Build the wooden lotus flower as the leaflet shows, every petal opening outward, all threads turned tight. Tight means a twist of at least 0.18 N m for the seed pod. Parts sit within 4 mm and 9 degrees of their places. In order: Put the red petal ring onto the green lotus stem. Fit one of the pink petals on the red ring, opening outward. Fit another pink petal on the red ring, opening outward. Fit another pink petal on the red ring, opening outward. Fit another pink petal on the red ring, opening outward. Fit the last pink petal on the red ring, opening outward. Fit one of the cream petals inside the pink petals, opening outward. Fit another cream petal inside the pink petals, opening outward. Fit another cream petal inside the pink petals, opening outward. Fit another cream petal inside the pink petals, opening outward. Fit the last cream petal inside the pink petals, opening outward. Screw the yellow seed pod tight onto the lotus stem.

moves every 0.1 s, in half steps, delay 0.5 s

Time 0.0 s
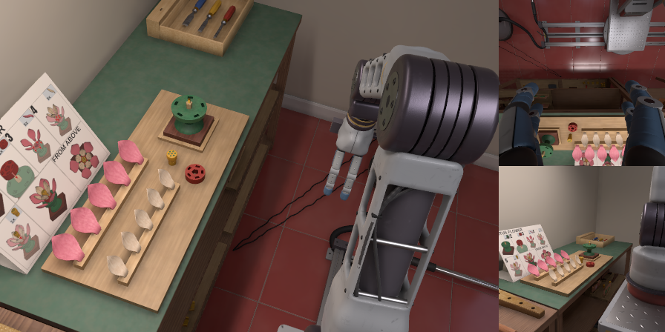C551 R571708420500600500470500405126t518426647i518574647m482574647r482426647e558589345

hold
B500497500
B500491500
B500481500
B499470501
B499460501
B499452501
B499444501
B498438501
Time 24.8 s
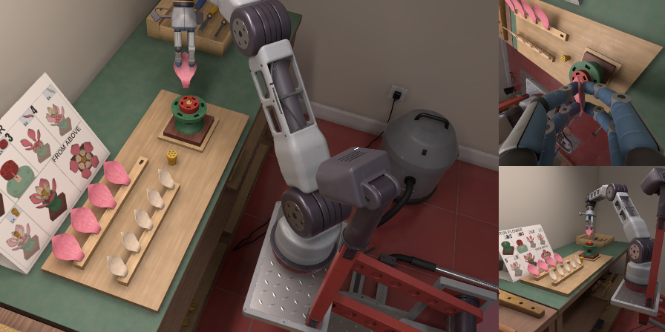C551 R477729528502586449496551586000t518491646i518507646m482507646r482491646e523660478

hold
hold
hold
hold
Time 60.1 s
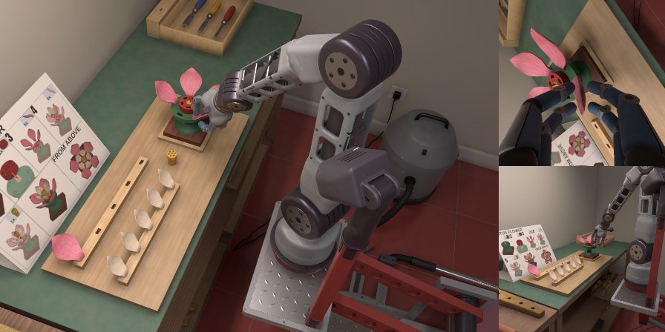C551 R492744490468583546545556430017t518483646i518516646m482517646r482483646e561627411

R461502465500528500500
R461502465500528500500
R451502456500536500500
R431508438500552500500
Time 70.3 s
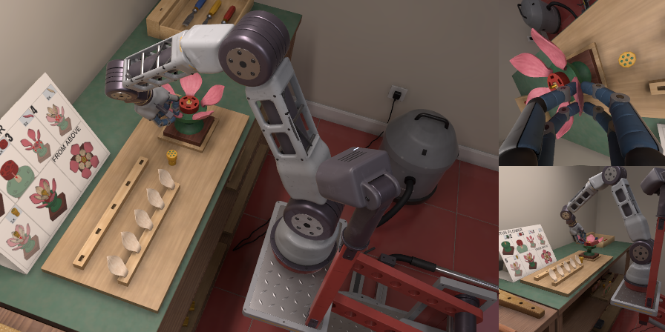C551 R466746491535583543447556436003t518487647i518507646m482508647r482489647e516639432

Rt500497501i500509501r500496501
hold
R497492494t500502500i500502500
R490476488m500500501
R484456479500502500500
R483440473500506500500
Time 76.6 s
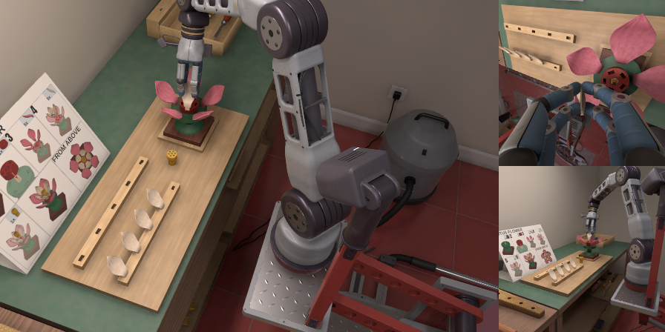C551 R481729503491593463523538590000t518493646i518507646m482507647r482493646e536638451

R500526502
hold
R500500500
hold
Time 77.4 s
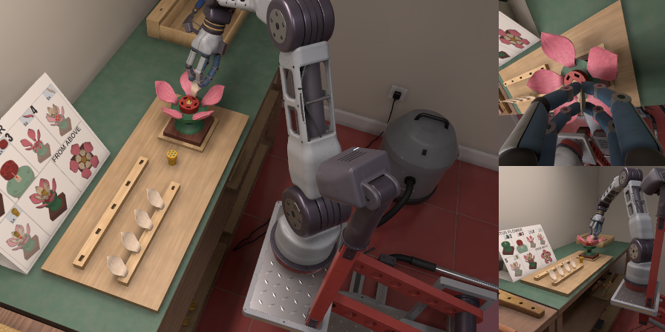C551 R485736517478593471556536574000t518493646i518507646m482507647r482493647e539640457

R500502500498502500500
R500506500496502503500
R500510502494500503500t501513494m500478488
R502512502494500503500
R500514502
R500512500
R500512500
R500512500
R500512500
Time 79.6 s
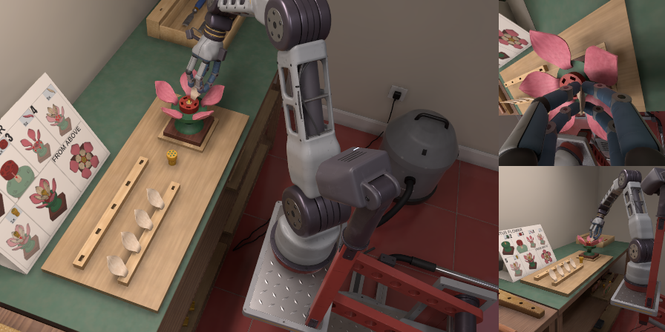C551 R485742517476592468556540573001t518491647i518508646m482508647r482491647e538642460

Rm500506500r500495500
Rm500502500r500498500
hold
R502498502
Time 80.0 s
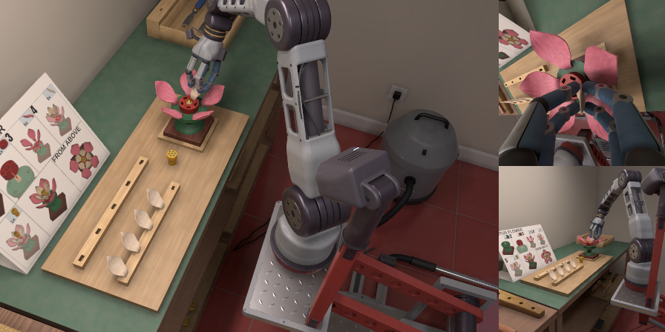C551 R485742517476592468556540573005t518489647i518510646m482510647r482489647e538642460

R505482507
R510462512
R511438514
R507426507500496500500
R490434469500474500500
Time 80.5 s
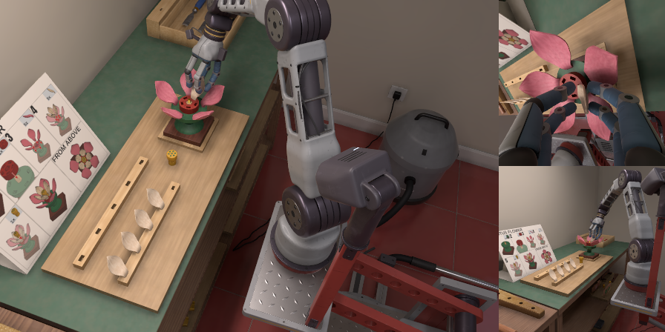C551 R485742517476592468556540573017t518484647i518516647m482517647r482483647e538642460

R472458428498450500500
R457492392498430500500
R452520379498420500500
R449536371498416500500
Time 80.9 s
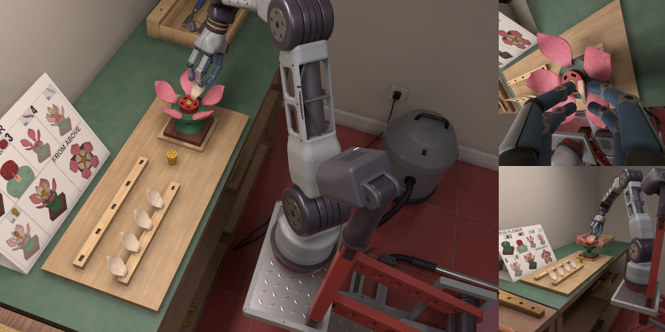C551 R487733520476592468556540573017t518484647i518516647m482517647r482483647e540640458

R449538371498416498500
R447538372498418498500
R447538372498418498500
R449538371496418501500
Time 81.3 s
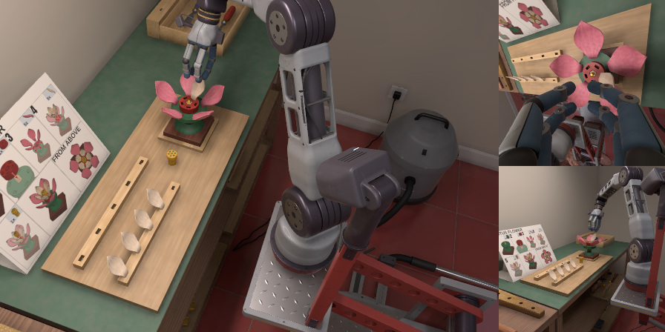C551 R482727504488592461526540588017t518484647i518516647m482517647r482483647e535638450

R449540371496418499500
R451540371498420498500
R452542377500422498500
R460542396498436500500
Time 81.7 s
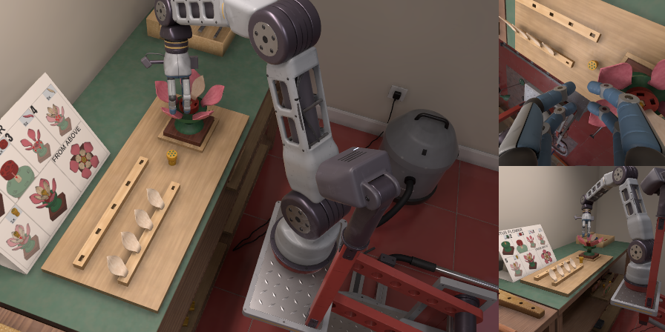C551 R472734478512591461474541587017t518484647i518516647m482517647r482483647e526638442

R469544420498450500500
R480544447498466500500
R487548464500478500500
R492548481500488500500
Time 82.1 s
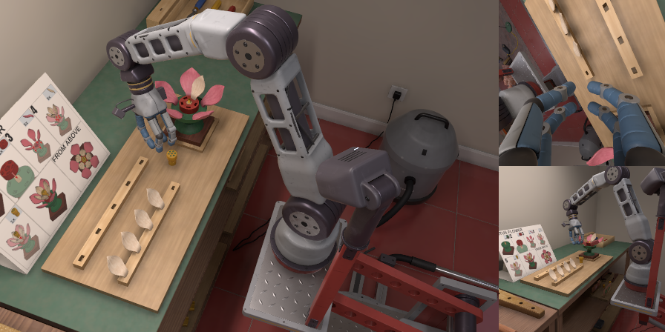C551 R462742452533590473431543559017t518484647i518516647m482517647r482483647e515640432

R496540491
R498524498
R500510500
R500502500
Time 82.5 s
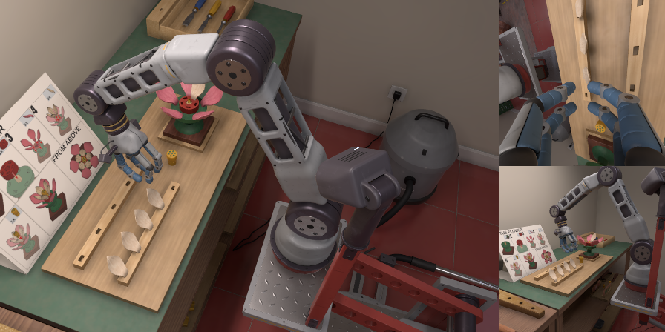C551 R457751438541590485416544533017t518484647i518516647m482517647r482483647e507643426

hold
hold
hold
hold
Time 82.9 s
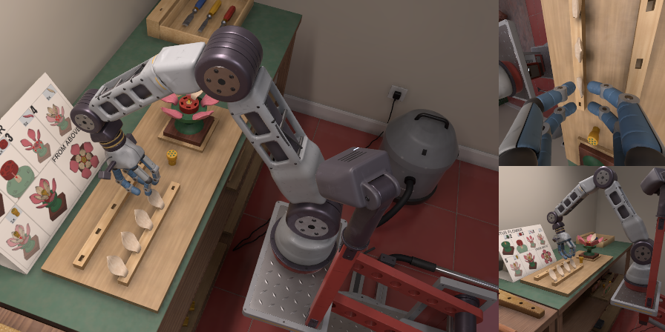C551 R456758436541590486415544530017t518484647i518516647m482517647r482483647e504645426

hold
R506512497
R511524496
R517534495
R517534495t500503500i500498500m500498500r500502500
R515532495t500506500i500495500m500494500r500505500
R511526496r500505500
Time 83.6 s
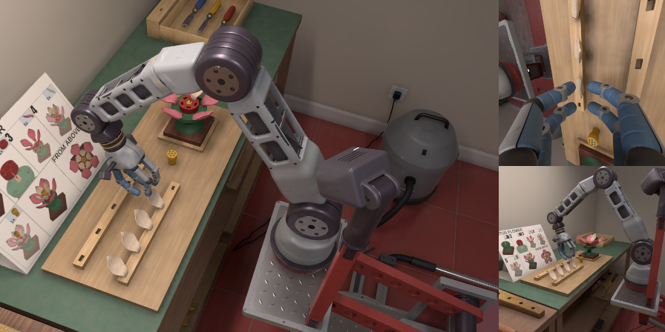C551 R456758436541590486415543530017t518484647i518516647m482517647r482483647e504645426

R507516497t500506500i500495500m500494500r500505500
Rt500506500i500495500m500494500r500505500
R500500500t500501500i500495500m500494500r500505500
Rt500500499i500495500m500494500r500505500
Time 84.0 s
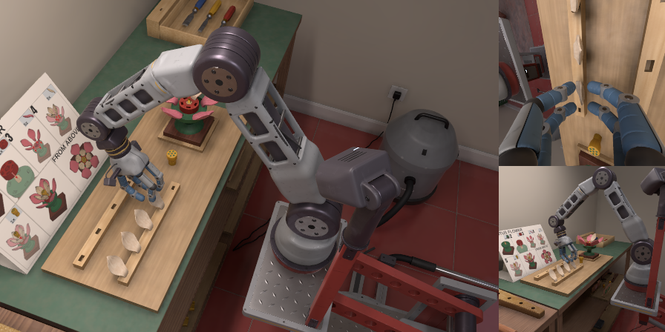C551 R459765435541590486415544530014t518485647i518516647m482516647r482484647e503646426

Rt500503499i500499500m500497499r500502499
Rt500510497i500493497m500491496r500509496
Rt500514494i500486492m500484491r500516491
R500494500t500516492i500481490m500479489r500521489
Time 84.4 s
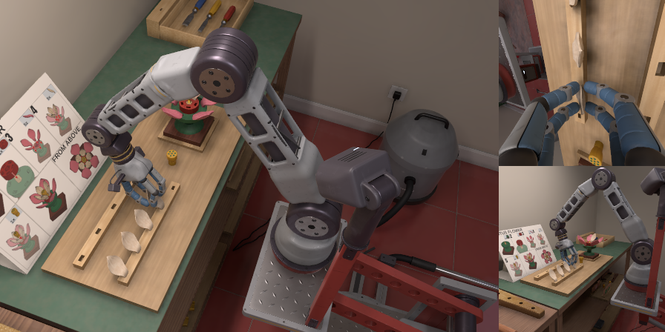C551 R461767434541590486415543530003t518491648i518510647m482509647r482490647e502646426

R498482500m500480489
R496468503r500519490
R497458505
R503448526500504500500
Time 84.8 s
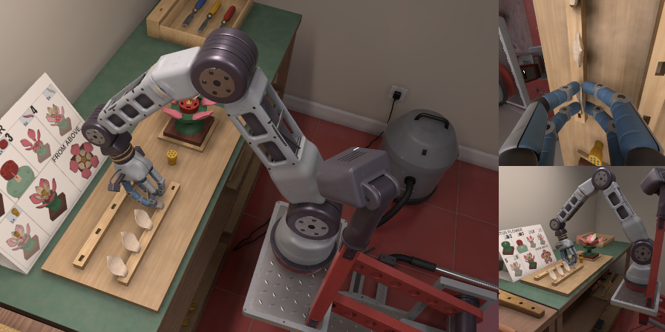C551 R461767434541590486415544530000t518492647i518508647m482507647r482491647e502646426

R509442559500512500500
R514438593500520502500
R515436611500524502500
R519432619500526500500
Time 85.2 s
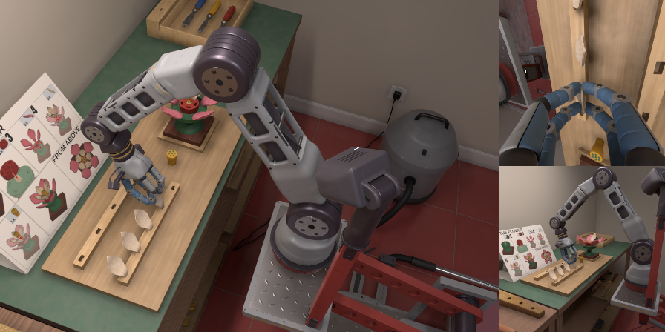C551 R460763435541590486415543530000t518493647i518507646m482506647r482492646e505644426

R519432621500526500500
R519432619502526500500
R519432619502526500500
R519434619502526500500
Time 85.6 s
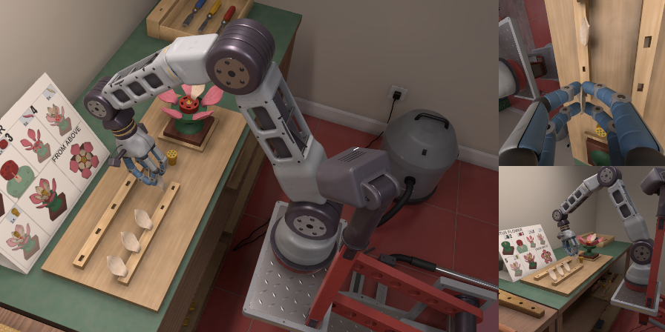C551 R462752448539591482418543538000t518493647i518507646m482506647r482492646e512641432

R519434621502526502500
R517432619502526502500
R519432621500526500500
R518448615500524500500
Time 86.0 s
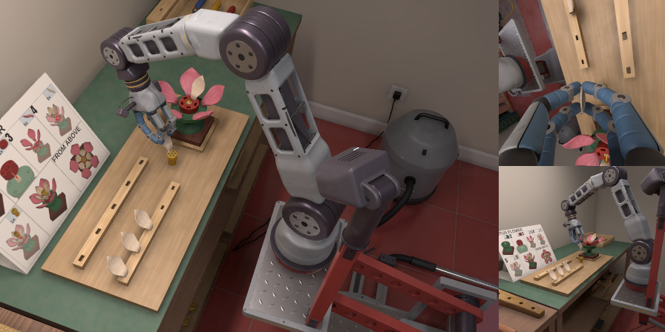C551 R466737472534591475426542552000t518493647i518507646m482506647r482492646e517641441

R516472605502522500500
R511504581502518500500
R506538554502512500500
R504560530500506500500
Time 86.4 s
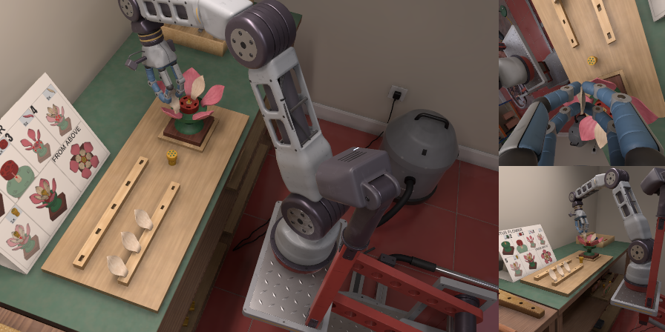C551 R469724496528591470436541566000t518493647i518507646m482506647r482492646e519645453

R500570512
R499566504
R498554500
R500536500
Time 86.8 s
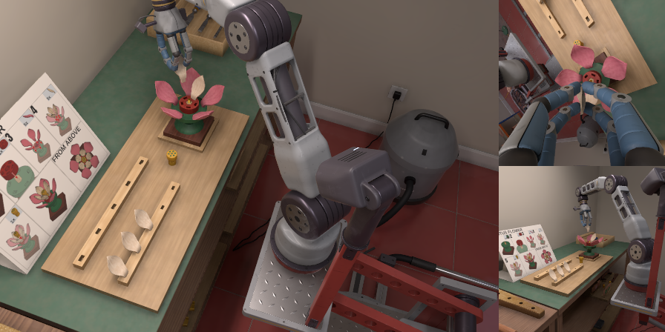C551 R472720515523591467447540574000t518493647i518507646m482506647r482492646e518652464

R500518500
R500504500
hold
hold
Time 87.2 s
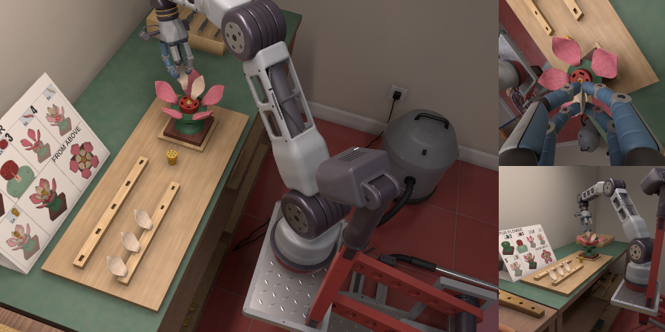C551 R472733517523591466448541575000t518493647i518507646m482506647r482492646e517655467

hold
hold
hold
R500502500
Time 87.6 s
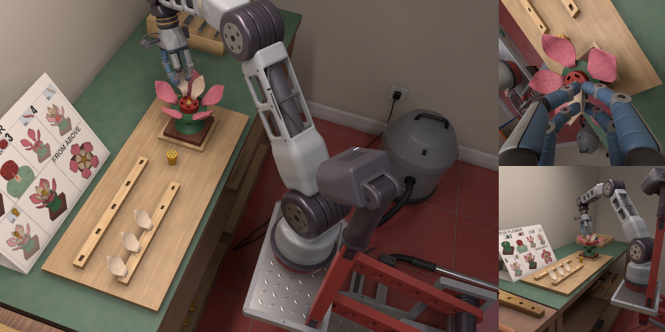C551 R472736518523591467448540575000t518493647i518507646m482506647r482492646e516655467

R502506500498498502500
R502510502
R502512502498498502500
R500512500
R500512500
R500512500t500513494i500481490r500519491
R500512500
R500510500
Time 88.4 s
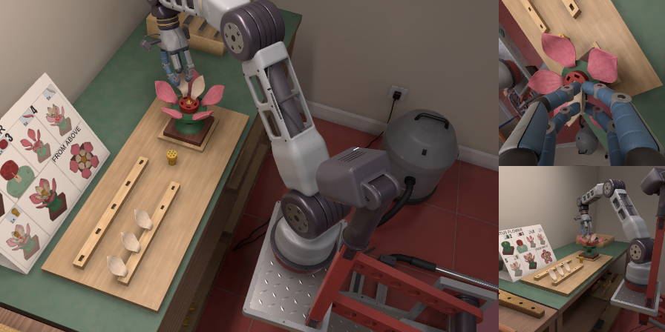C551 R473738518522591466447540574000t518493647i518507646m482506647r482492646e516655467

R500512500
R500510500
hold
hold
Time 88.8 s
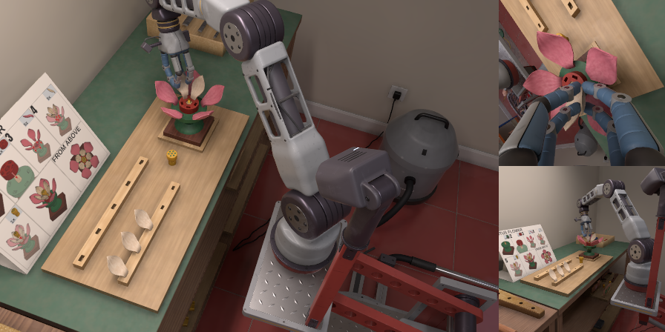C551 R473740518522591466446541574000t518493647i518507646m482506647r482492646e516656468

hold
Rt500507497i500490495m500490495r500510496
Rt500501500i500499500m500499500r500501500
Rt500499500i500501500m500501500r500499500
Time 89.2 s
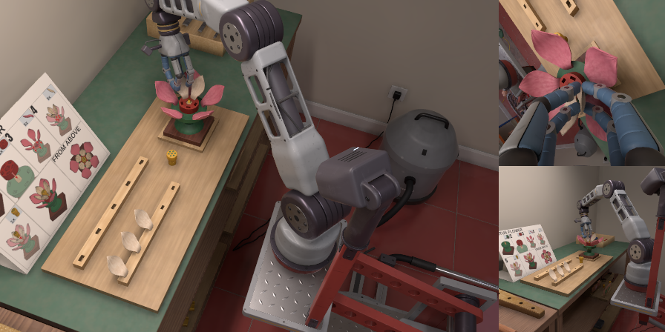C551 R473742518522591466446540574000t518493647i518507646m482506647r482492646e516656468

hold
Rt500499499i500500499m500500499r500499499
Ri500501499m500501499
Rt500495500i500505500m500505500r500495500
Rt500492500i500509500m500510500r500491500
Rt500494500i500507501m500508500r500493501
Rm500504500r500497501
Ri500501500
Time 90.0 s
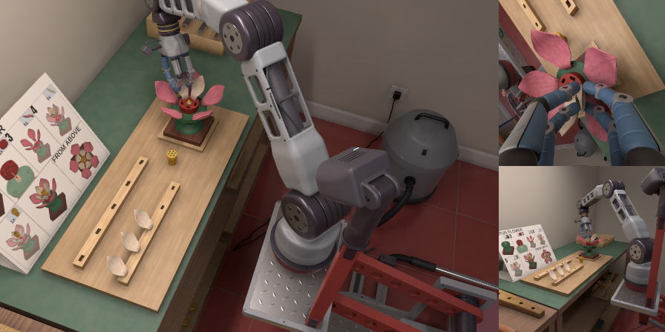C551 R473742518522591466446540574003t518490647i518509646m482509647r482490646e516656468

Rr500501500
R499490504
R494472511
R491450516
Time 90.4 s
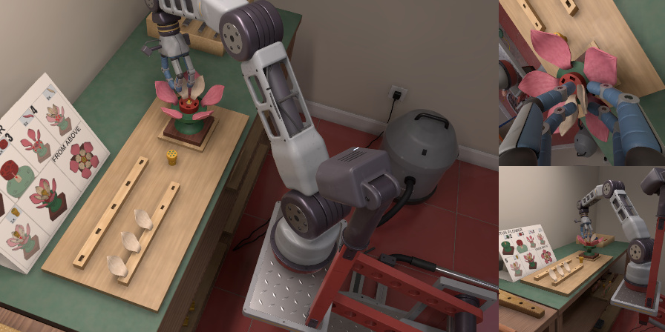C551 R473742518522591466446540574017t518484647i518517647m482517647r482483647e516656468

R489432516
R488428490500496500500
R484440446500490500500
R479468402500484498500
R475502379500480498500
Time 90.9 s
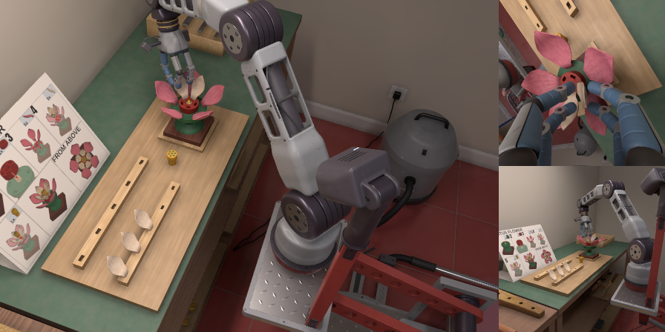C551 R472737519522592466446540574017t518484647i518517646m482517647r482483647e516656469

R473524369498476498500
R474530364498476498500
R472534365500476498500
R472534365500478498500
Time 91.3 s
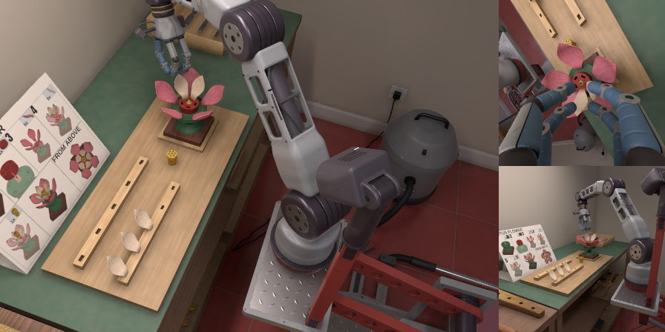C551 R469725511524592468442540571017t518484647i518517646m482517647r482483647e516651461

R472534365500478498500
R474532364498476500500
R472532365498476500500
R473532367500478500500
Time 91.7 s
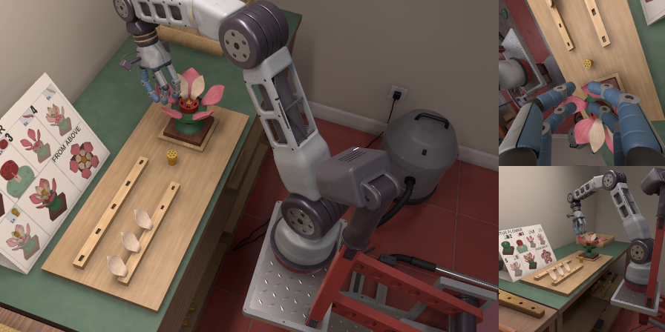C551 R463731484530591472432541560017t518484647i518517646m482517647r482483647e516644446

R473534367500478498500
R475534368500478498500
R477538382498480498500
R482540406498484500500
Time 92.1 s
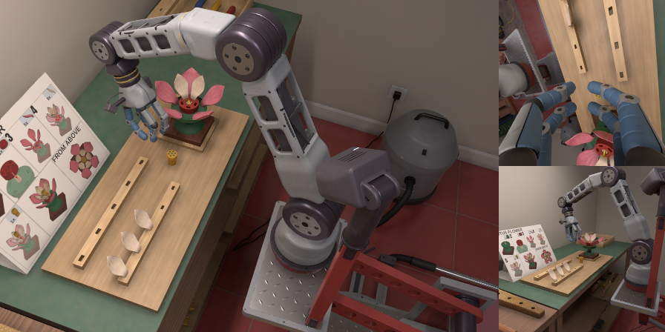C551 R458738457535591477423542548017t518484647i518517646m482517647r482483647e514641434

R485542434498488500500
R491544453500492500500
R494546471
R497544486500498500500
